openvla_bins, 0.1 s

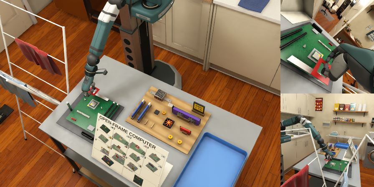R -307 2 1830, 10 56 82, -59 70 -40, 1, tips 18 34 107, 19 55 109, 6 44 63. Base. Camera 1547, -9 -57 -82

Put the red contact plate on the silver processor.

128 133 127 128 127 127 0 128 128 128 128 128 128 128 128 128 128 128 128
